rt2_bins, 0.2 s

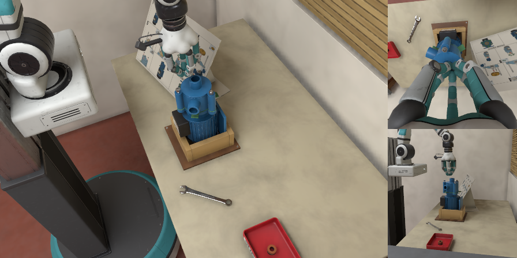R 424 -76 321, 4 -2 -100, 85 53 2, 8, tips 0 -12 147, 12 -4 147, 7 10 147, -7 10 147, -12 -4 147. Base. Camera 230 -786 973, 17 60 -78, 93 -37 -8

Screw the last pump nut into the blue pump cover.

0 123 125 129 126 129 204 246 128 128 128 128 128 128 128 128 128 128 128 128 128 128 128 128 128 128
